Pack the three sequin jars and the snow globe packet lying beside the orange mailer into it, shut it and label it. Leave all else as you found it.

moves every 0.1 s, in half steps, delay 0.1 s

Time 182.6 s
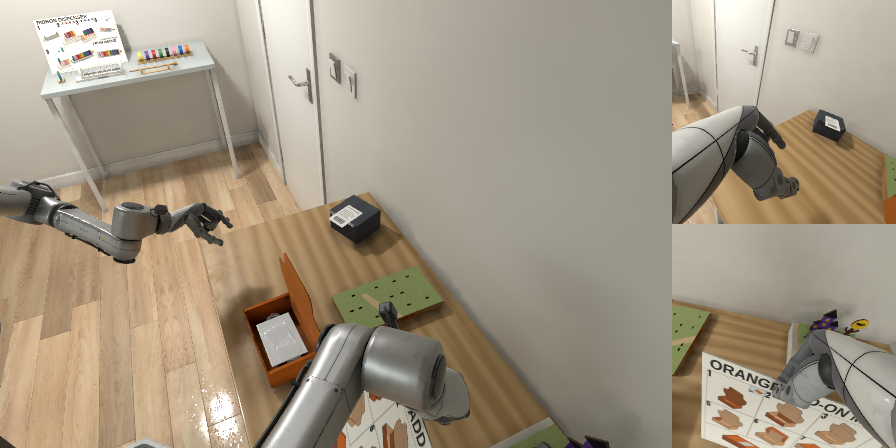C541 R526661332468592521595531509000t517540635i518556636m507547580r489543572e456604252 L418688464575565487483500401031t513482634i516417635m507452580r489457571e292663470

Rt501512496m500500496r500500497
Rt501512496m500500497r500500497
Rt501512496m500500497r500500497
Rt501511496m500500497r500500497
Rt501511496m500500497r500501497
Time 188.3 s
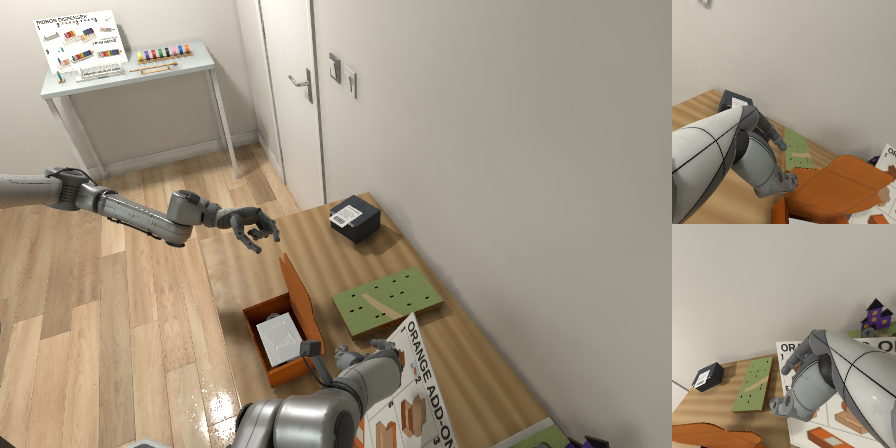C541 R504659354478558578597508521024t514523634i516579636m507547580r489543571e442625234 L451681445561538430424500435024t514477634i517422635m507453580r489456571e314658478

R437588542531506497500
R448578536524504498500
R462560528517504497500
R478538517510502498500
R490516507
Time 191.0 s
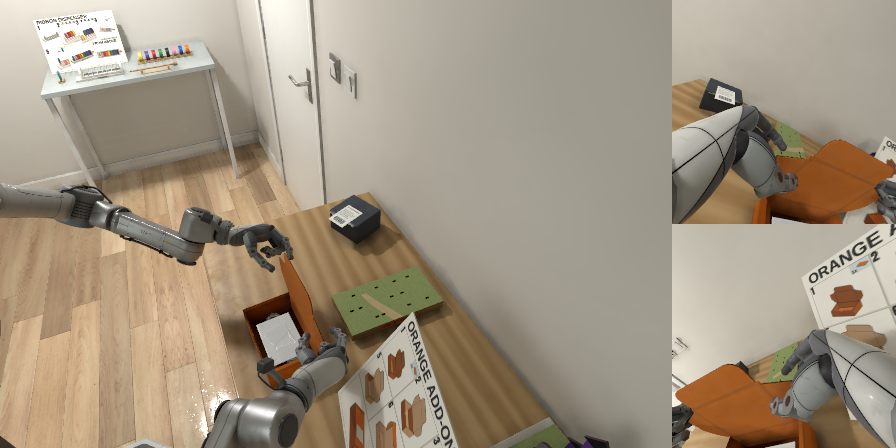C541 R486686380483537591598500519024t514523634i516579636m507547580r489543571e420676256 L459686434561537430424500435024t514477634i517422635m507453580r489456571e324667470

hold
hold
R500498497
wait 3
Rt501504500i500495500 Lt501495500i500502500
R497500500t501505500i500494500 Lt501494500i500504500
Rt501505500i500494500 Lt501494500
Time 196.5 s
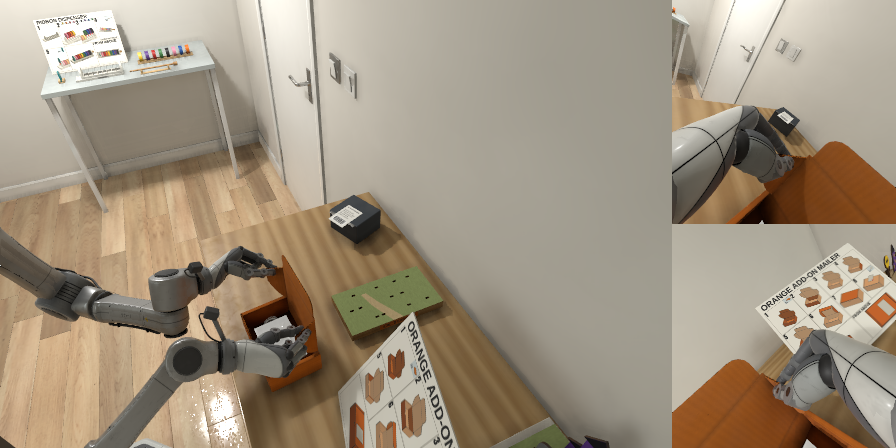C541 R477687381556538574580500440000t517541634i518556636m507548568r489547560e370699302 L454687426593538497496500400000t518453633i517439635m507451568r488453560e327697419

Rt499509497
R496498504500492500500t500514495i504480492e517502480 L501498493500494500500t501490497i503519493
R493498504500480500500t500517494i504478491e541502445 L500498486500484500500t502487495i504521491
R493500504501474501500t500517494e558498425 L501498479500478500500t502486495i504521491
R493500504501474501500t500518493i504478490e566494422 L504500476500476500500t502486494
R494498506500478500500t500518493e554492441 L505498480499482499500t502486494
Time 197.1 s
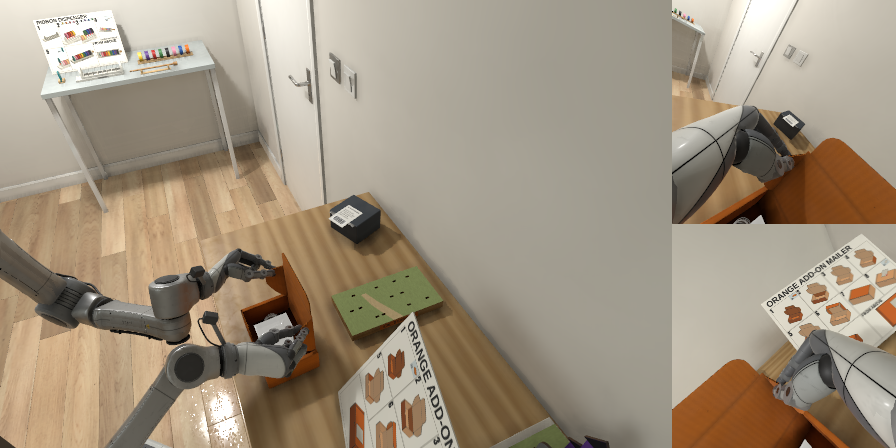C541 R476687382547538580586500449000t517541634i518555636m507548568r489547560e377699293 L454687425592538506507500400000t518454633i519440635m507451568r488453560e330697413

R493498507t500518493e529494470 L503498489499492499500t502485494
Rt500518493
Rt500517493
Rt500517494
Rt500517494
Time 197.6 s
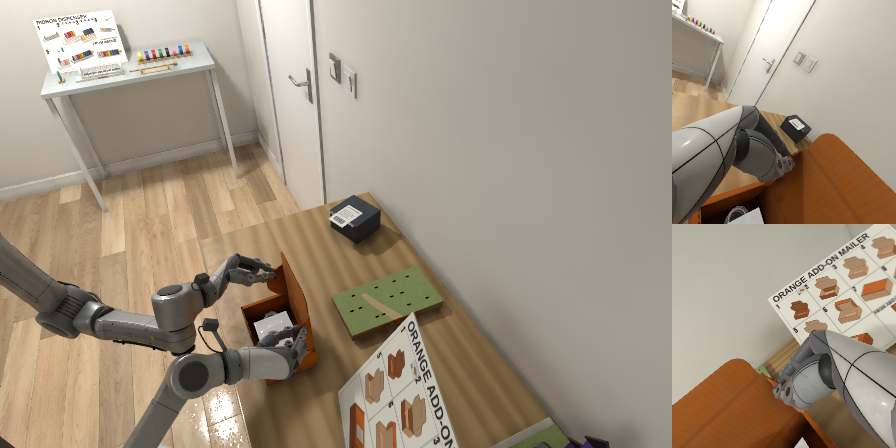C541 R475687382540538583590500456000t517541634i518556636m507548568r489547560e384698285 L454687423592537514516500401000t518455634i518440635m507451568r488453560e333697407

R494500506500504500500t500513496i503483493e502500507 L500498494500506500500t502489496i502516494
R489500506500514500500t499509497i502486495e499502516 L497500494500518500500t501493498i501512496
R485500507501520499500t499507498i500489496e500502523 L494502497500526500500t501495498i501510496
R483500509501524499500t499505498i496490496e505500524 L493500499501528499500t501496499i501508497
R485500513t499505498i499492497m500500501r500499501e513498515 L496502493500524500500t501496499i501507498m500500501r500501501
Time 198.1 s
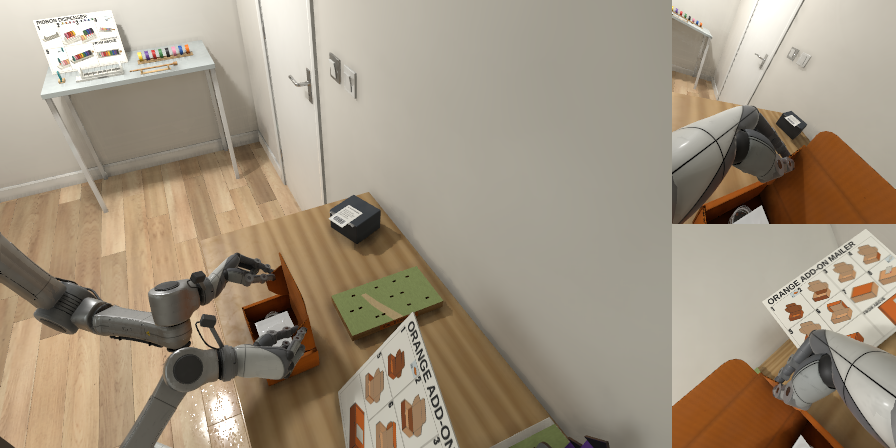C541 R474687382548538579585500448000t517540634i520556636m507548568r489547560e383698287 L454687423592538506506500400000t517456634i517440635m507451568r488453560e330698412

R488500519500500500500t500505498i500494498m500500502r500499502e524494498 L502502483500520500500t501497499i501506498m500501502r501501502
R482506513500492500500t500506499i501496499m500499503r500499503e525494480 L498508476500516500500t501497499i501506498m500501503r501501503
R470516502t500505499m500499503r500499503e509498470 L484518473t501497499i501507498m500501503r500501503
R460528492t500505499m500499503r500499503e485502469 L470530474t501497499m500500503r500501503
R456540488t500505499m500500503e468504470 L463540475t501498499i501510498m500500503
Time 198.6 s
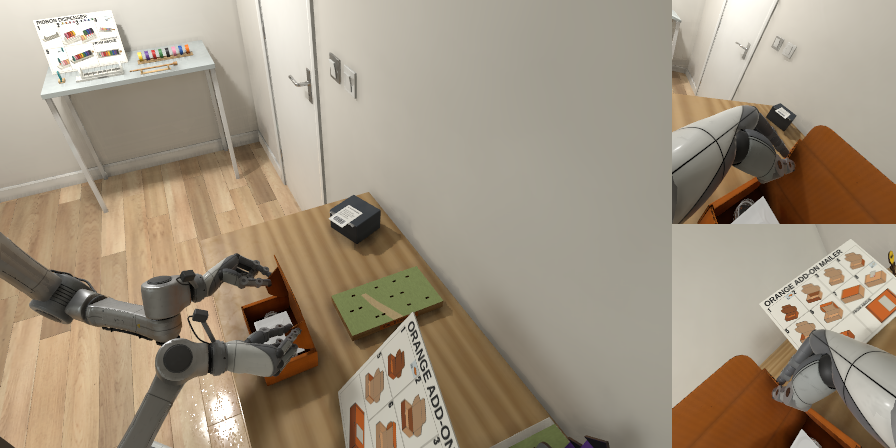C541 R470688383552537577583499444000t516537635i518558636m507548571r489546563e386697285 L452688419592537493492501400000t517458635i517434636m507452571r489454563e324697417

R459550485t500505499r500499502e461504471 L463550478499502501500r500501502
R464558485500500503500t500505499m500500502e463504475 L464558485499498501500
R473560485500502503500t500505498e469502481 L471558489500498500500i501508498m500500501r500500502
R480556486500504500500t500505498i500494498r500500501e477500486 L477556492499498499500t501496499r500500501
R486544492t500505498m500500501 L486542495500498500500m500500501
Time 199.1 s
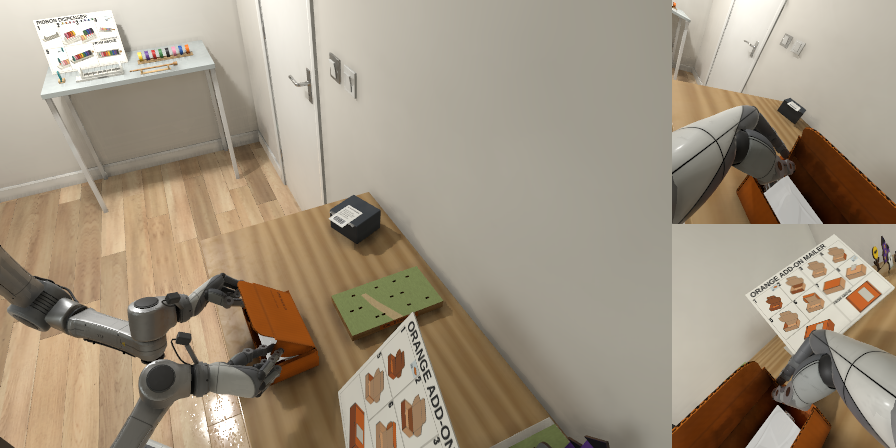C541 R461701378553537576582500443000t516537635i518557636m507547574r489544566e377698278 L442701416593538494494501400000t517459635i517437636m507452574r489456566e312699414

Rt500505499i500496499 L494520497t501496499
R496506499t500505499
Rt500505499
hold
hold
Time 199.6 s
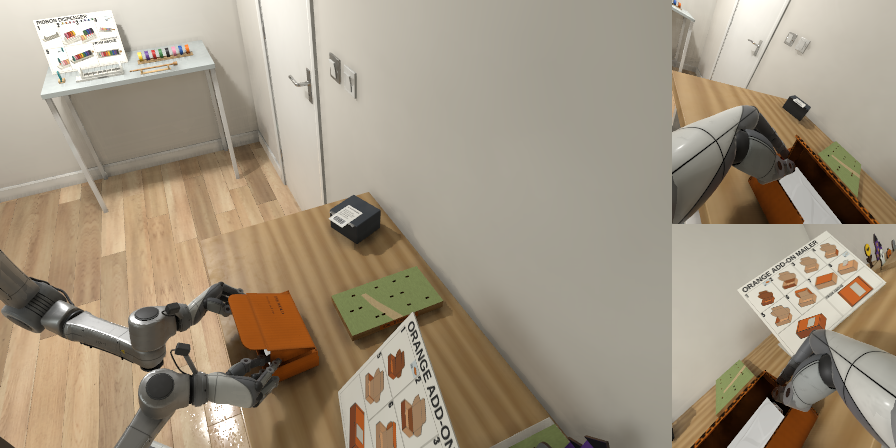C541 R459707376554537576581500442000t516537635i518556636m507547575r489544567e375698276 L440707415593538496495501400000t517459634i517438636m507452575r489456566e310698413

Rt500502499i500498499 Lt500498499i500502499
Rt500499500i500499500 Lt500501500i500501500
Ri500501500 L499500499i500499500
Rt500499500 Lt500501500
Rt500499500i500501500 Lt500501500i500499500
Rt500498500 Lt500502500i500499500
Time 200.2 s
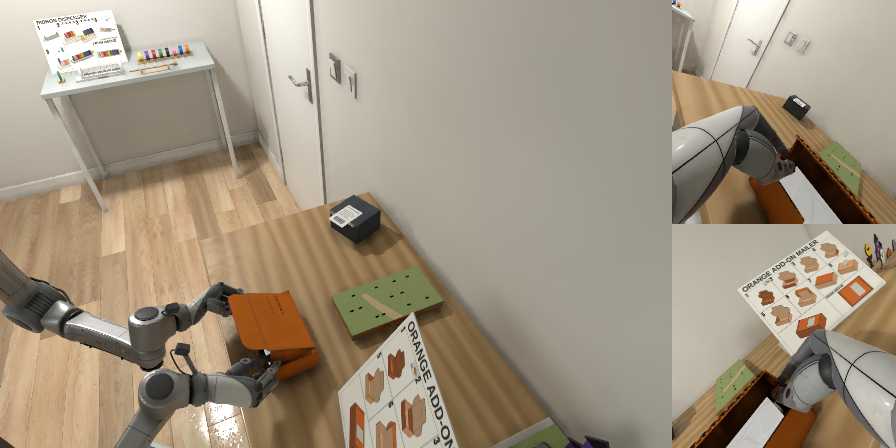C541 R459707376554537576582500442000t516536635i518558636m507547575r489544567e375698276 L440707415593538495495500400000t517460634i517436636m507452575r489456566e310698413

Rt499495500i499504499 Lt499505500i499496499
Rt499494500i499510499m500500502r500499502 Lt499506500i499495499m500500502r500501502
Rt500497500i499511498m500500504r500499503 Lr500501504
Ri499506500m500499503r500499504 Li500499500m499500502
Rt501502500m500500502 Li500501500m499500502
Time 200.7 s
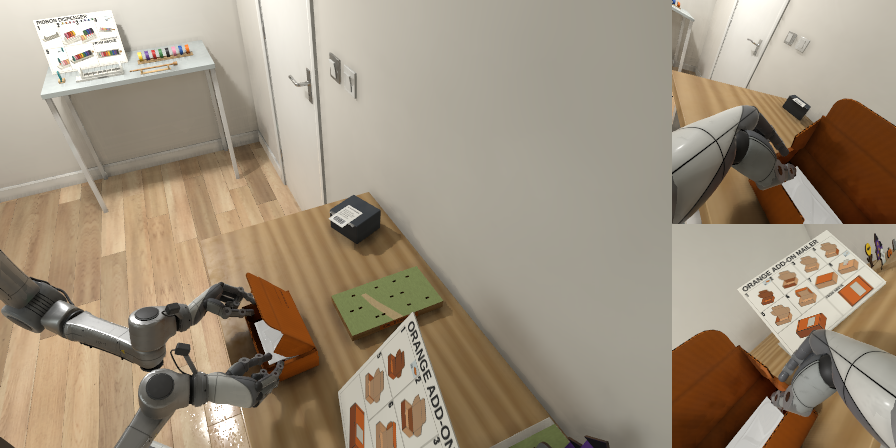C541 R459707377554537576582500442010t515531635i517567635m507547577r489543568e375698276 L440707415593538495495500400007t516466634i516431635m507452577r489457568e310698413

Rt501503500i500498501m500500501 Lr500500501
Li500501500m500500502r500500501
Li500501500
Rm499500501 Lm500500502
L499498499
R494496494 L492494500
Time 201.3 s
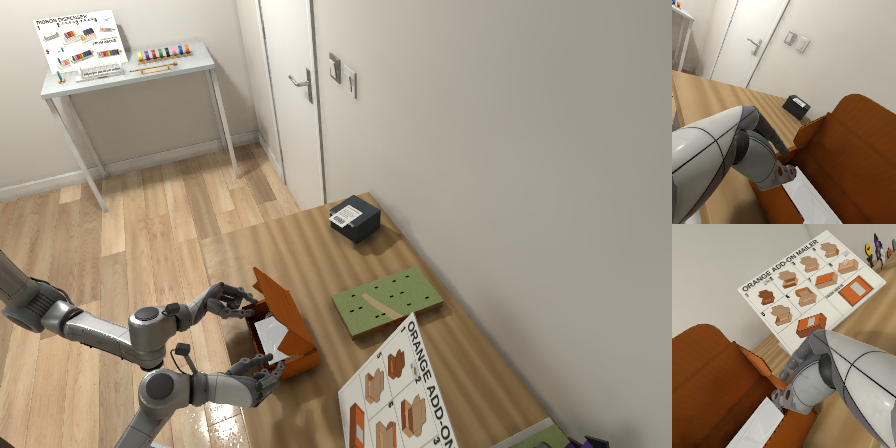C541 R459707377554537576582500442007t516534635i517567636m507547580r489543571e375698276 L440707415593538495495500400007t516466634i517432636m507452580r489457571e310698413

R488490483500502500500 L477488500
R481484473 L468484502499498499500
R477480469 L462482502e472498503
R475480465500502500500 L456480502500498500500e466496506
R472476462 L453476502e461494506
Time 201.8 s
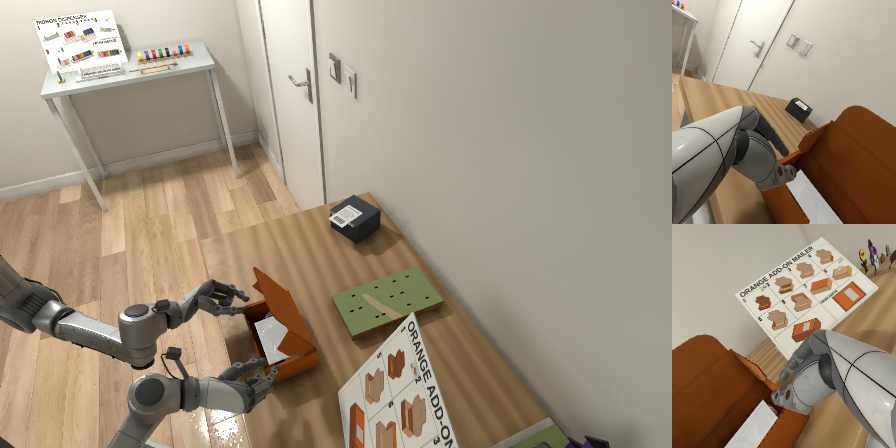C541 R456704372554538575581500442007t516534635i517567636m506547580r489543571e371698272 L434704416593537496496500400007t516466634i517432636m507453580r489457571e304698413

R472476462 L456476502
R478480471 L463480501
R486488483 L475488501
R493494493
R499498499
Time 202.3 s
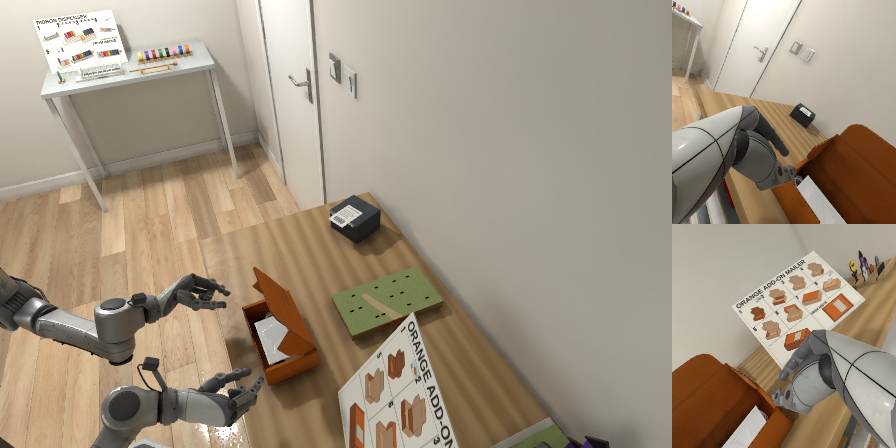C541 R450699363555538575581500441007t516534635i517567636m506547580r489543571e365697265 L424699416593538496496500400007t516466634i517432636m507453580r489457571e295697414

hold
L499498499
R496486504497496497500t500497500i500503500e514498494 L500498503500504500500t500503500i500497500
R496466516490486493500t499494500i499506500 L507500510499514501500t499507500i500493500
R495450528483480489500t498491500i499509500 L514504517496524504500t499509500i500490500
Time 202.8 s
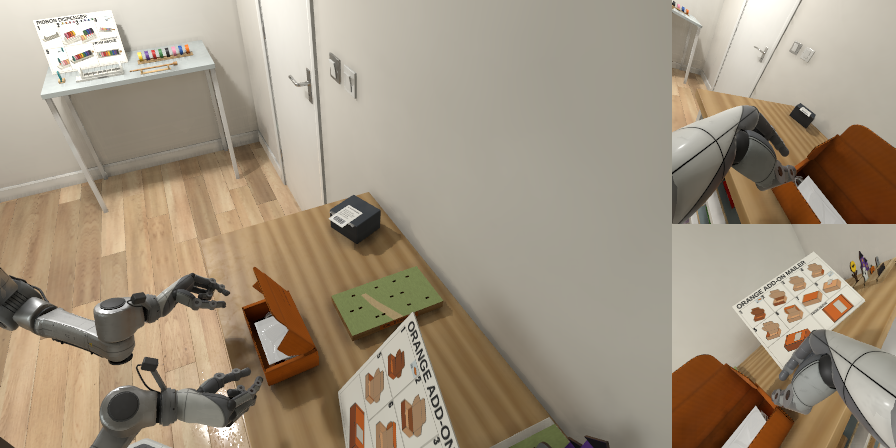C541 R450698364554538575581499442008t516533635i517568636m506547580r489543571e366696265 L424699416593538495495500400008t516467634i517432636m507452580r489457571e295696414

R495440537480476486500t499492500i500509500 L519506524493532507500t498511500i499489500e502478585
R494436541478474485500i500506500 L522504526493534507500t498511500i499489500e506470600
R494438541476476485500 L520504525493536507500t498511500i499489500e511462604
R491444541474478484500 L520504525493536507500t498511500i500489500e513454604
R491448541473478482500 L522502526493536507500t498511500i500489500e519446604
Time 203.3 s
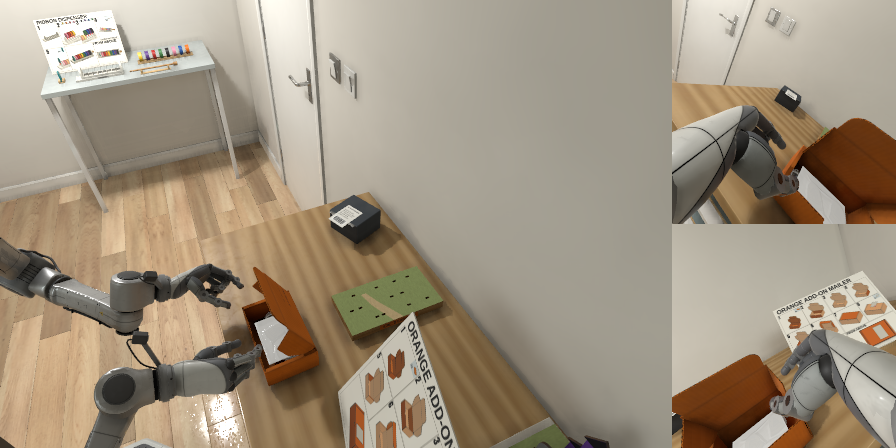C541 R448683374543547577590479462023t514524635i517578636m506547580r489543571e380696266 L430701421585541468467493406032t513482634i516416636m507452580r489457571e296690436

R491454541471480481500 L523502525493536507500t498511500i500489500e526440603
R491460541471482481500 L523504525493536507500t498511499i500489500e533434601
R491464541470484482500 L523506525493536507500t498511499i500490500e539426598
R491470541470486482500 L523504525493536507500t498510499i500490499e547422592
R490476543471486481500 L525504524493538507500i500494500e555418584
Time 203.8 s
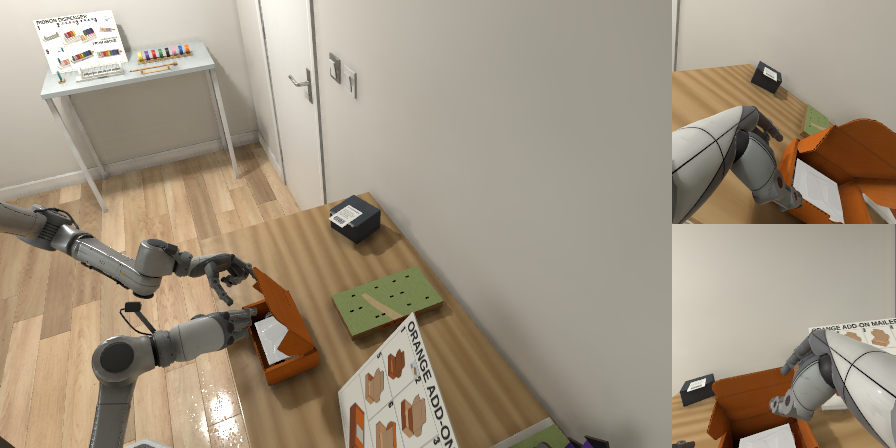C541 R446672385540560570589456487023t514524635i517578636m506547580r489543571e398693275 L436703427567542439439485422058t510499634i516398636m507452581r489457571e303674462

R489480540470488479500 L525506524493538507500
R489480540470490479500e549480550 L525504524495536509500
R489482540470490479500e551480551 L525504524495536509500
R489484540470490479500e546478553 L527504524495536509500
R489484540471490481500 L527506524495536509500
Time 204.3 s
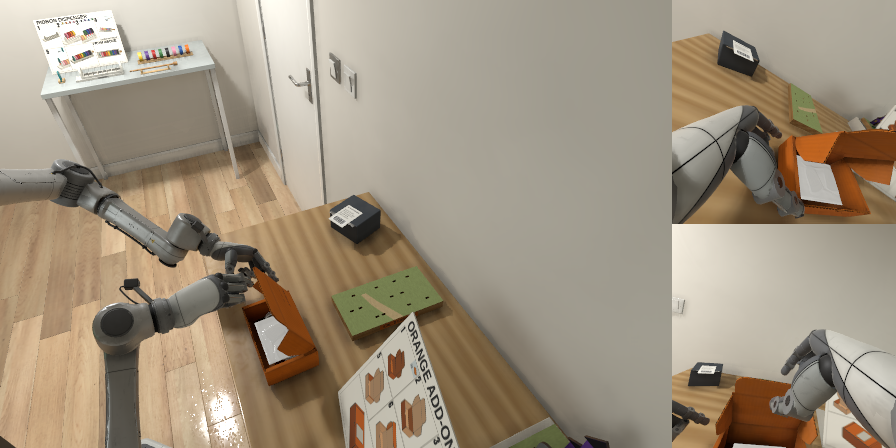C541 R444668397546570555579439511023t514524635i517578636m506547580r489543571e411689289 L442705432540541418418476448068t509506633i516392635m507452581r489457571e320652481

R489484540470490482500 L526504525495536509500
R488484538470490482500 L525504524495534509500
R489486534474492484500 L522502518497530506500
R492490523481494488500e526478531 L517502511499522504500
R495492511489494492500e520484517 L510500504500514503500
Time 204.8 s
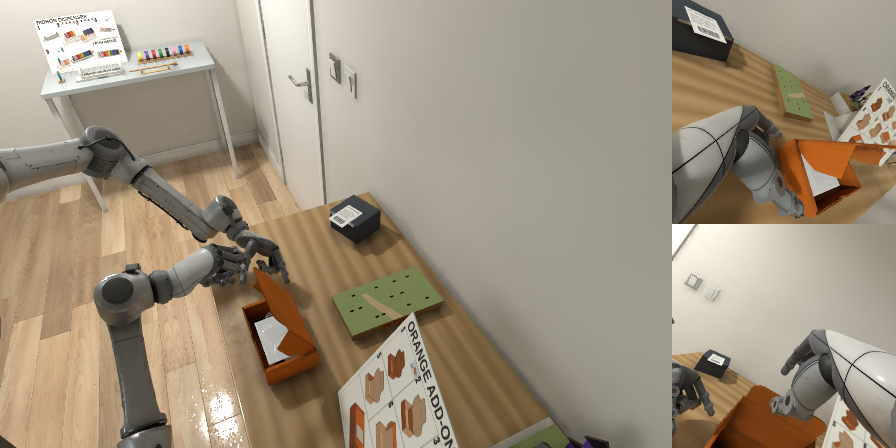C541 R442664407555574539565433535023t514524635i517578636m506547580r489543571e419683303 L447707438510536407408468477068t509506633i516392635m507452581r489457571e345635485

Re510492507
R497496497 L499496496501502501500
hold
hold
L499500499
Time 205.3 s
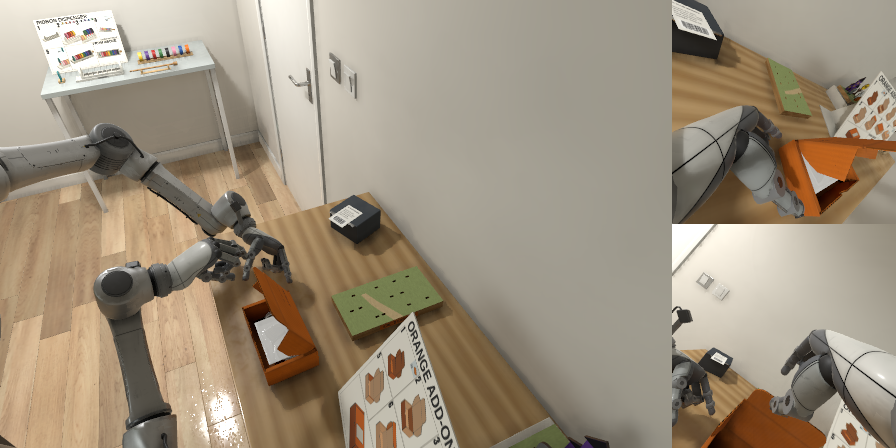C541 R441663409557574537562432540023t514524635i517578636m506547580r489543571e422681305 L449706439504536407407466483068t509506633i516392635m507452581r489457571e350633484

R500500497
hold
hold
hold
R507508501 L508502477
R516520507 L516506457
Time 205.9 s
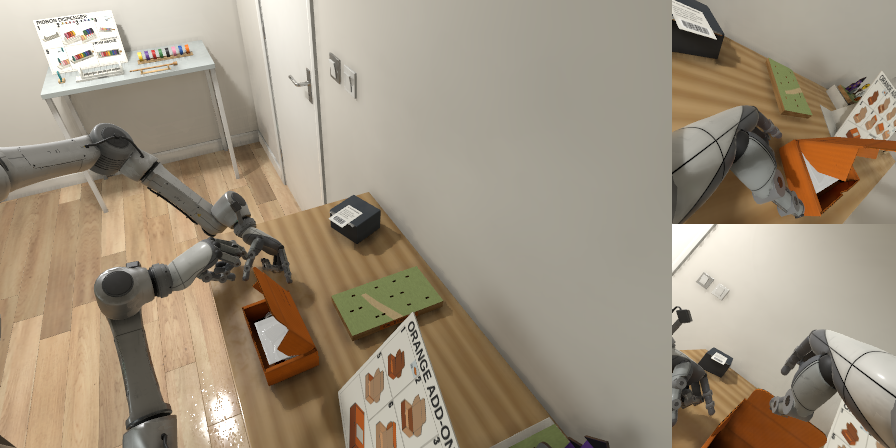C541 R441664409557574537562432540023t514524635i517578636m506547580r489543571e422681305 L449707439504536407407466483068t509506633i516392635m507452581r489457571e350633484

R520524508 L520508447
R520524508 L517506450
R517522508 L511502463
R514518508 L502498474
R514518508e508494500 L501498479
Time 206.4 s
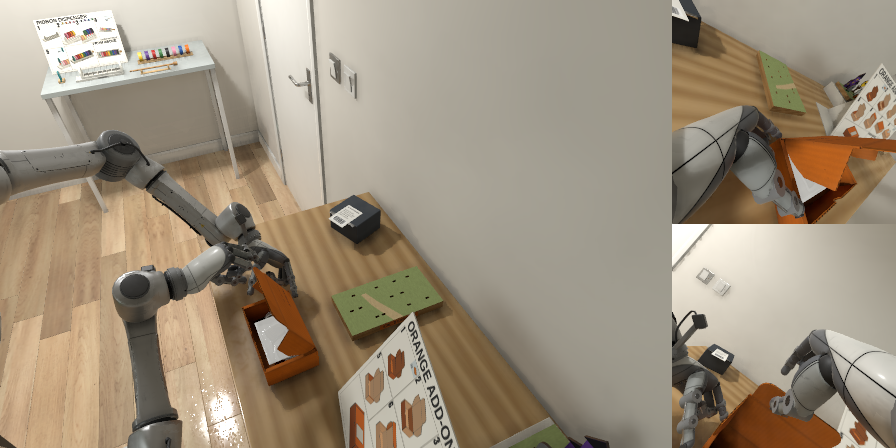C541 R446670412557574537562432540023t514524635i517578636m506547580r489543571e422682304 L453709428503536407407466484068t509506633i516392635m507452581r489457571e354636481

R513518507e508494500 L501498482
R509510503 L501498487
R503502497
hold
L497496497
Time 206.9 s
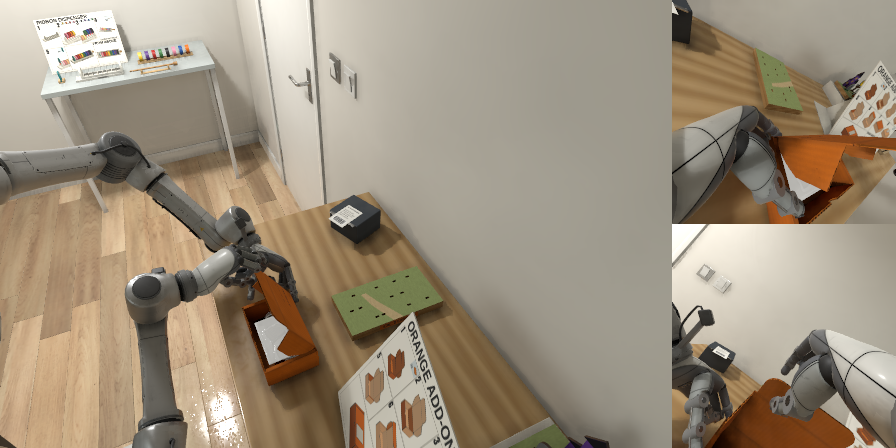C541 R449674414557574537562432540023t514524635i517578636m506547580r489543571e423681303 L454709425504536407407466483068t509506633i516392635m507452581r489457571e355637481

hold
Rt501504500i500498500
Rt501508500i499494500
hold
Rt501506500i500494500
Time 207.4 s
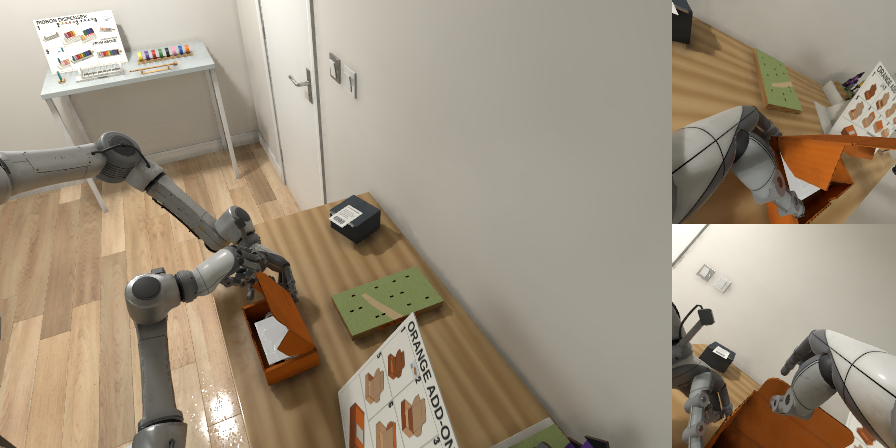C541 R449674414557574537562432540019t515527635i517576636m506547580r489543571e423681303 L453709425504536407407466483068t509506633i516392635m507452581r489457571e355637481

Rt501505500i501493500
Rt501505500i501493500
Rt501505500i500493500
Rt501505500i500493500
Rt501505500i501493500
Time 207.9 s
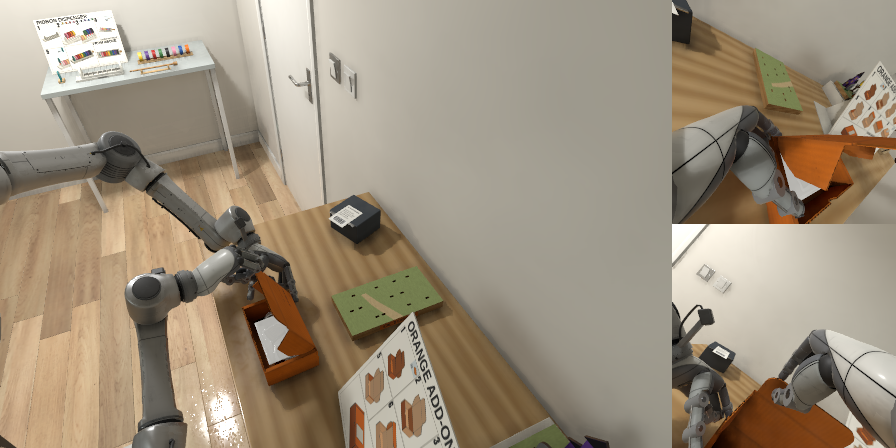C541 R449674414557574537562432540005t516536635i517566636m506547580r489543571e423681303 L453709425504536407407466483068t509506633i516392635m507452581r489457571e355637481

Rt501505500i501493500
Rt501505500i501493499
Rt501505500
Rt500506498i501491497
Rt502520492i504479491m501500497r500501498
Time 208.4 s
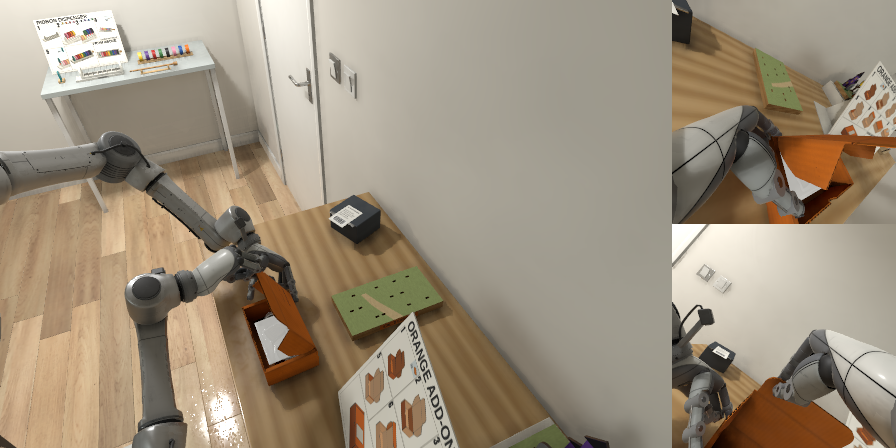C541 R449674414557574537562432540000t517542635i518558636m506547580r489543571e423681303 L453709425504536407407466483068t509506633i516392635m507452581r489457571e355637481

R499498499t504531484i507467483r500500497
Rt504535481i507464479m500500496r500500497
Rt504534482i508464479m500500497r500500497
Rt504533483m500500497r500500497
Rt504533483m500500497r500500497
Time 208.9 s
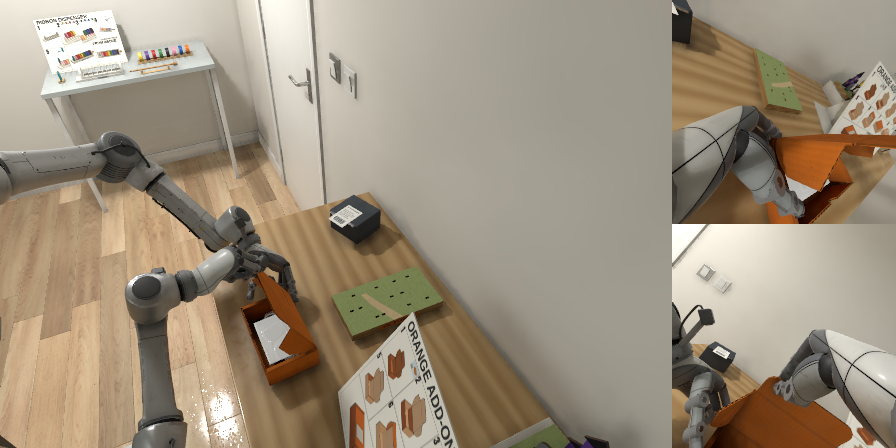C541 R449674414557574537562433540000t518544634i518557636m507547575r489543567e423681303 L453709425504536407407466483068t509506633i516392635m507452581r489457571e355637481

Rt504533483m500500497r500501497
R499500496503502497500t504533483m500500497r500501497
R496502493508502486500t504533483m500500497r500501497
R491506492516500474500t504533483m500500497
R489510492521500470500t504533483m500501497r500501498e498504476
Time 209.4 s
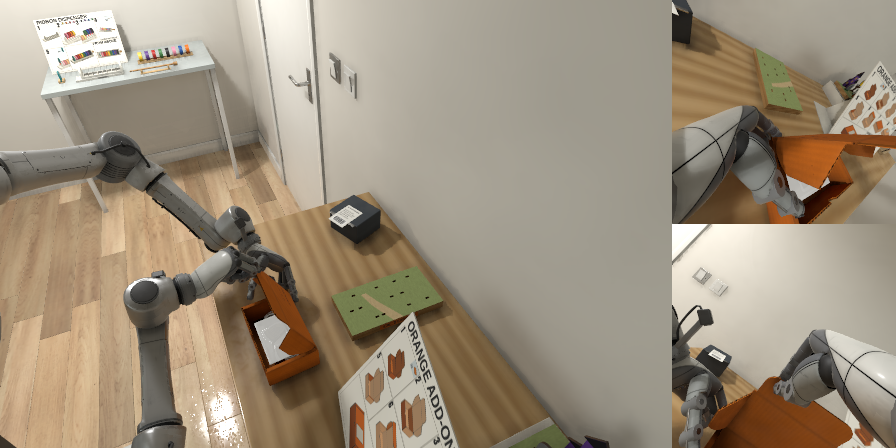C541 R449674414562568539557427537000t518544634i518557636m507547571r489545562e422682302 L453709425504536407407466483068t509506633i516392635m507452581r489457571e355637481

R489510492519500469500t504533483 L499498496
R487510493521498467500t504533483m500501498r500502499 L497498497
R490512493521498467500t504533483
R490512493521498467500t504533483 L497498497
R491512495521500467500t504533483e510492507
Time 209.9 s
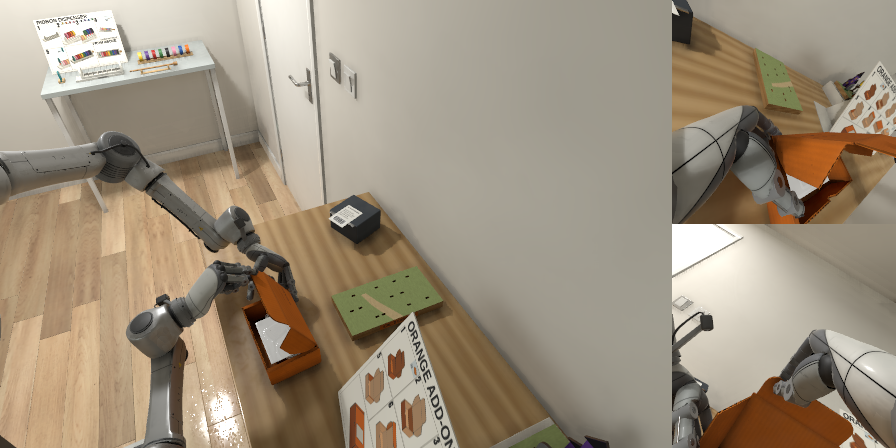C541 R446676413578539550533408521000t518544634i518557636m507549568r489547560e421683297 L453709425504536407407466483068t509506633i516391635m507452581r489457571e354637481

R491512495519500471500t504533483 L496498496
R493512496516498474500t504533483
R494514494515498476500t503533483 L496498496i500503501
R494514494515500478500t503533483 L494498494
R494514494515500478500t503533483i508463479
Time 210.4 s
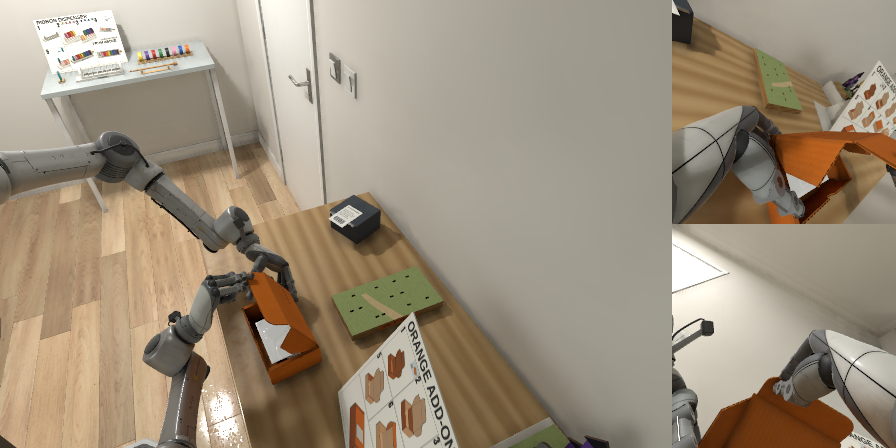C541 R445679412583511554509401506000t518544634i518557636m507549567r489547560e422682300 L453709425504536407407467483069t509506633i516390635m507452581r489457571e354637481

R493514496515500478500t503533483 L496498493i501504501
R493520496508500486500t503533483 L494498494i501504501
R494528494t503532483 L493498493i501504501
R499530496t503532483
R501532499t502530484 L494498494i500505501
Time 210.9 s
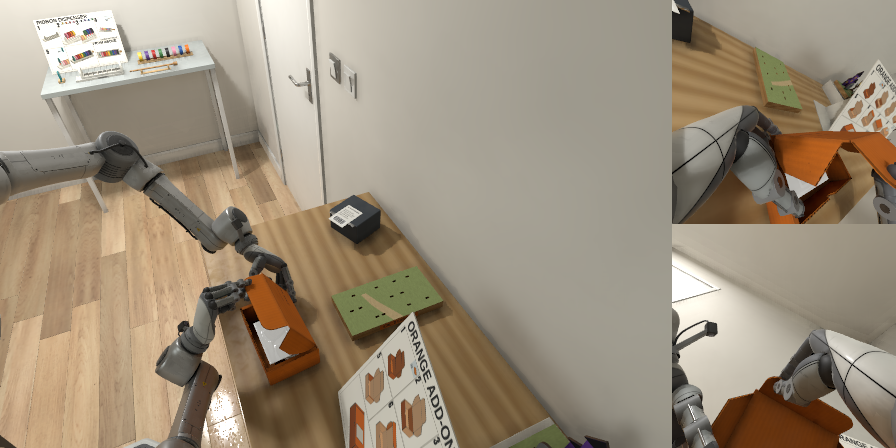C541 R443684411584496555497400498000t518546633i518558636m507548567r489547560e420683304 L452709424504536407407466483069t509506634i516389635m507452581r489457571e353637481

R507530501t502530484 Li500507502
R511526503t502531484
R510516501t503532483 Li501509503
Rt503533483 Li501510503
Rt503534483
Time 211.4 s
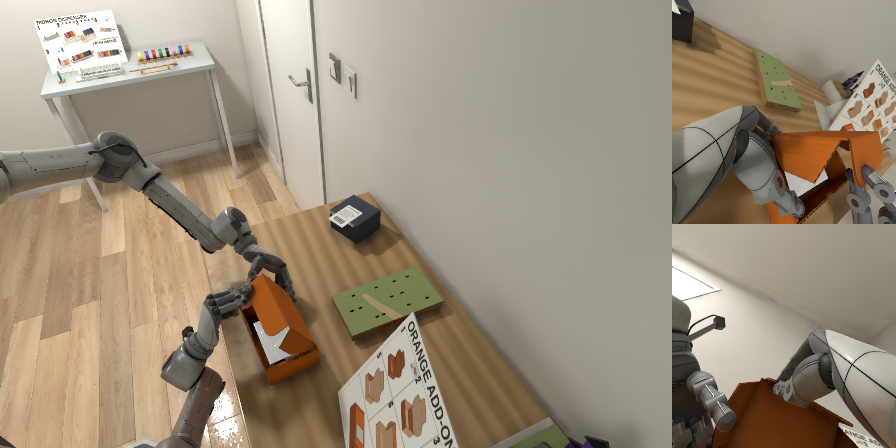C541 R443689411584495555496400498000t517543634i518557636m507548567r489547560e418684306 L451709424504537407407467483069t509506634i516388634m507452581r489457571e353637481

Rt503534483 Li500511503
R506508500t502526488i506471486
R506518500t501509497i502490497 L499498496i500511502
R506528500t500500499i500501500 Li500511502
R508532500t500499500 L499498496i500511502
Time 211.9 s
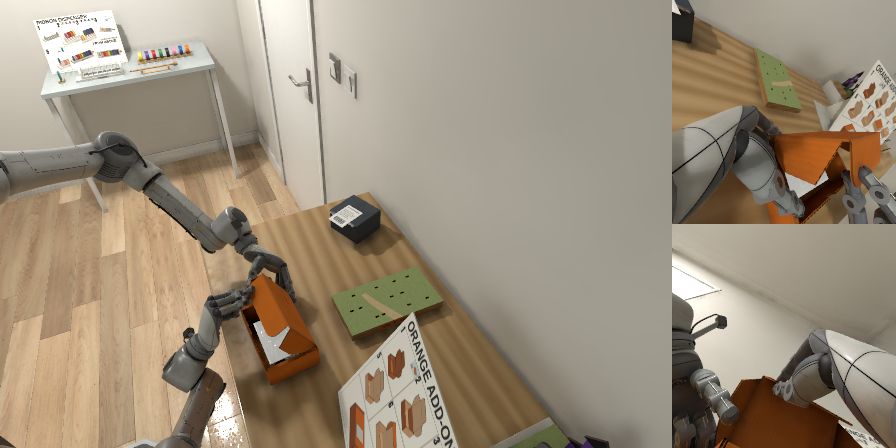C541 R444691411584495555496400498000t517543634i517561637m507548567r489547560e418684306 L452709424504537407407467483068t509506634i516390635m507452581r489457571e353637481

R510528501500502503500 L499498496i500511502
R510524501t500500499i500495498 L499498496i500509502
R506518500t500498500i501495498 L500498497i500508502
R487510490t499494500i500500497m500499503r500499503 L504498499i500507502
R464500479t499491500i500505497m500499505r500499506 L510498501i500506502
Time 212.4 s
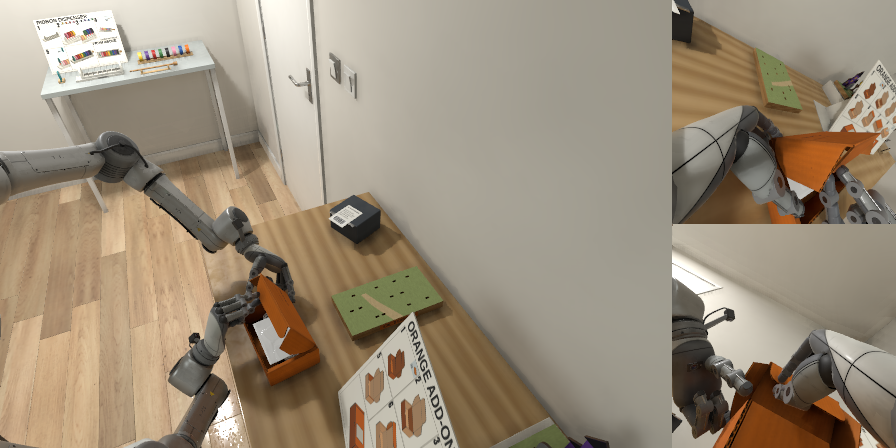C541 R445697412584496554496400497000t517540634i517564637m507548567r489547560e415685310 L452709424504536407407467483066t509506633i516395636m507452581r489457571e353637481

R441484469i499507497m500499509r500499506 L508496500i500504501
R433474466t499496500i499506498r500499506 L506496500i500501500
R454478478i500502501m500500503r500498505 Li500494498
Ri500500502m500500502r500498504 L499498499i500492498
R499498499i500498502m500500502
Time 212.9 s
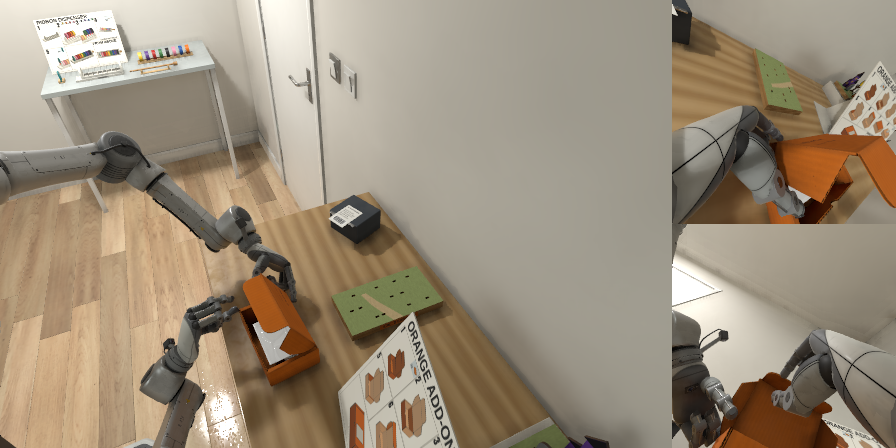C541 R432694406584497554497400498011t516532634i516571634m507547576r489544570e412688302 L454709425504536407407466483065t509506633i516397636m507452581r489457571e355637480

hold
Rm500500502 Li500499500
Rm500500502
R499498496 L499496496
R499498496 L499496496
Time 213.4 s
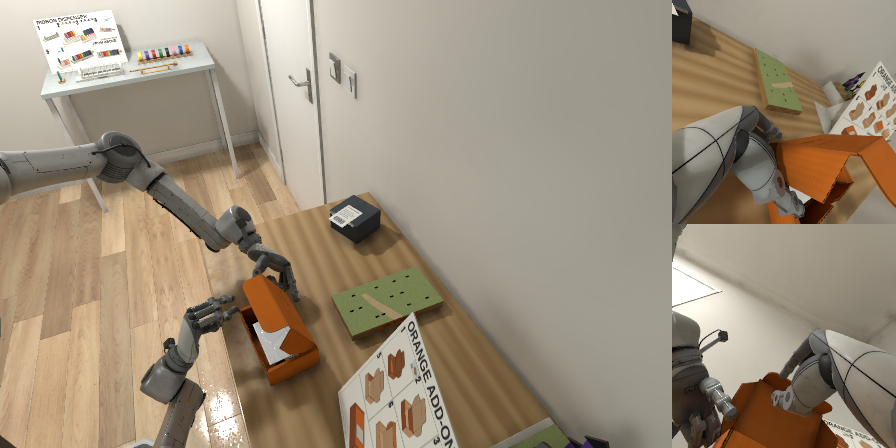C541 R432694406584496554497400498010t516532634i517569636m507547579r489543571e412688302 L454709425504536407407466483068t509506633i516391635m507452580r489457571e355637480

L499498496
hold
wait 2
R500488497493496507500t500496500i500504500e518492487
R501476496486492514500
R504466493482490519500
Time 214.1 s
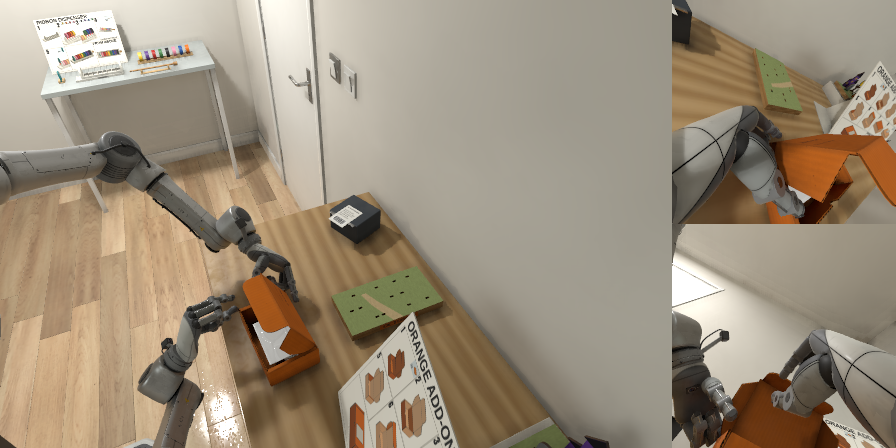C541 R432692406583502556501400502013t515530634i517571636m507547580r489543571e413687301 L454709425504536407407466483068t509506633i516392635m507452580r489457571e355637480

R505460491478488523500t500498500
R504458493476486525500
R504460493478484523500
R506460494478486523500
R507460496478486526500e531476471
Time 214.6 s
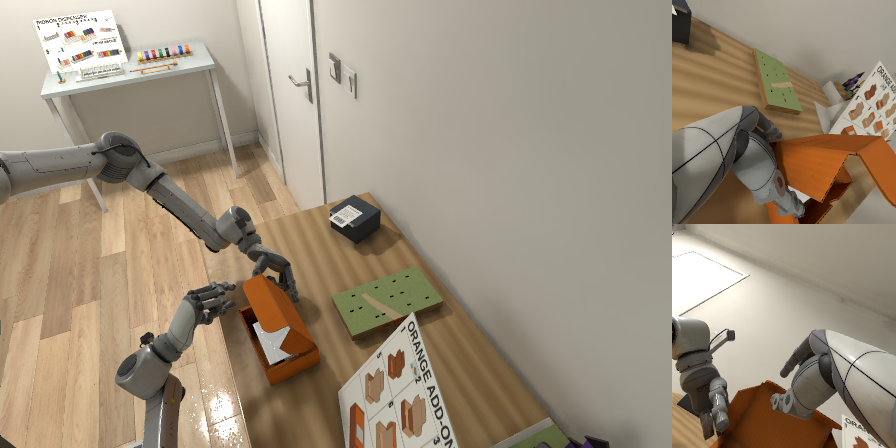C541 R434684405572532561521405524016t515528634i517573636m507547580r489543571e421683288 L454709425504536407407466483068t509506633i516392635m507452581r489457571e355637480

R508460497478488526500e532474481
R510462498478490526500e528476491
R513466504476494527500e527478504
R517472508476496527500e529478519
R523476514476500527500e530478532
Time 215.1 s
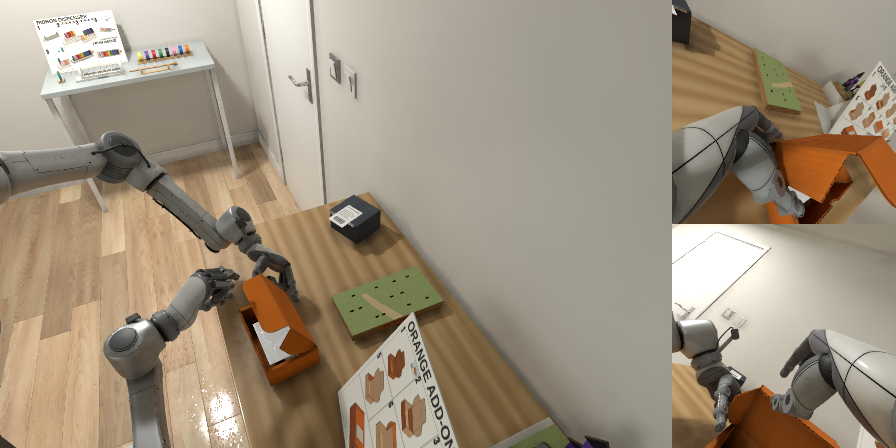C541 R436676406554562557541421547017t515528634i517573636m507547580r489543571e429677284 L454709425504536407407466483068t509506633i516392635m507452580r489457571e355637480

R526482516476506527500e529478545
R529488519476510527500e525478555
R530492523478512526500e521478562
R532496525478516523500e515480565
R532500525481516520500e511480563
